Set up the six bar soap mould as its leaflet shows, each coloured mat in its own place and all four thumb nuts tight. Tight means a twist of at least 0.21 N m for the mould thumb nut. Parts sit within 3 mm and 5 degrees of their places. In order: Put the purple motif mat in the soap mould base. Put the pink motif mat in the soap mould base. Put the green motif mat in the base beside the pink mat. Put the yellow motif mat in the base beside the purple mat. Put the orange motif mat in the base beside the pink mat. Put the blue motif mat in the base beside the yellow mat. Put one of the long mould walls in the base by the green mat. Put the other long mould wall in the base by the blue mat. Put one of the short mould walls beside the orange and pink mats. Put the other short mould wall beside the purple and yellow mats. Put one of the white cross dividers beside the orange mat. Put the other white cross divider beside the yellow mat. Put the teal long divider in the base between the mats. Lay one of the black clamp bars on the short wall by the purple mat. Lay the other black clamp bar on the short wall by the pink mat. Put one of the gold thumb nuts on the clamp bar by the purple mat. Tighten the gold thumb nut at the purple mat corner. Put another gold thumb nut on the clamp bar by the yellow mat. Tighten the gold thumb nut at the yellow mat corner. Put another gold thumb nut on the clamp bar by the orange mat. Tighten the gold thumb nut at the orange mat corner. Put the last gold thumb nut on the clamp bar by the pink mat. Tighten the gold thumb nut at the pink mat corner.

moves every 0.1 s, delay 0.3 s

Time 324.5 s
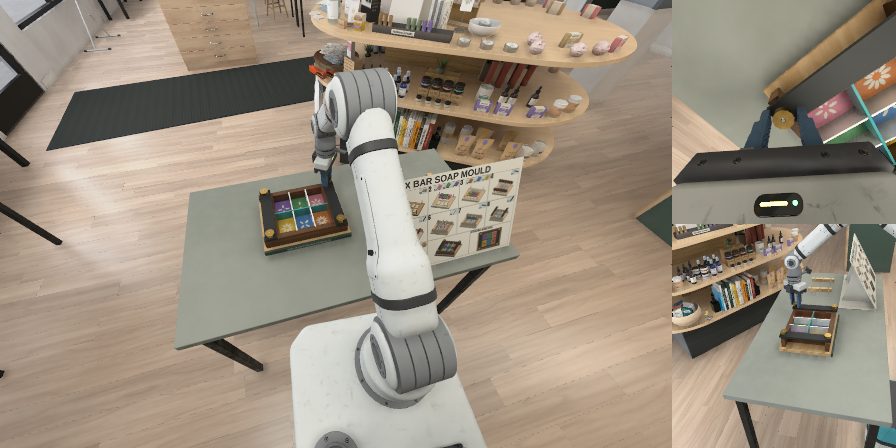C553 R494667427500600500480500402034e513553355

R500500500500444500500
R500500500500443500500
R500500500500443500500
R500500500500444500500
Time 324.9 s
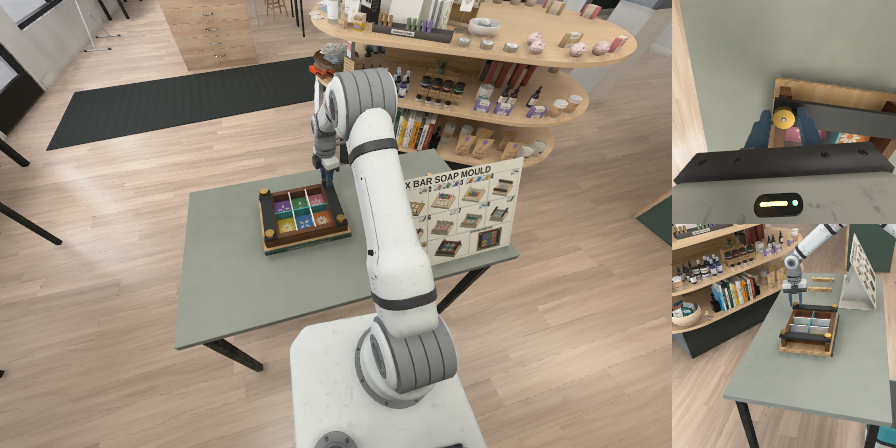C553 R494667428500600500557500418034e513553355

R500499499500450500482
R501499499500483499500
R501500500500518499500
R500500500500538500500
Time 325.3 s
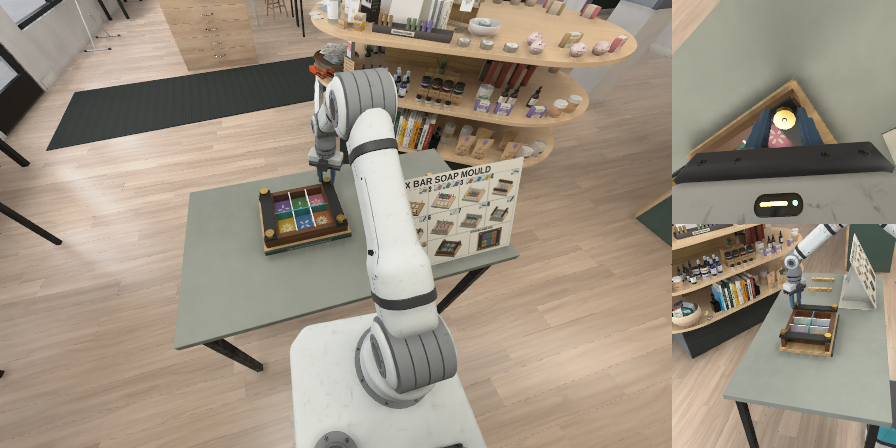C553 R494667428500600500599500484034e514553355

R500500500500540500500
R500500500500526500500
R500500500500510500500
hold
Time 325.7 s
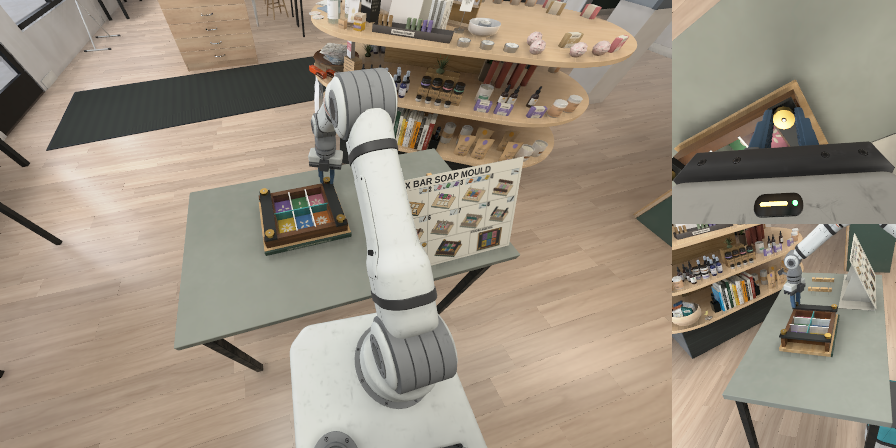C553 R494667428500600500597500478027e513553355

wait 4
R500501500
hold
hold
R500501500500509500500
R500501500500518500500
R500501500500523500500
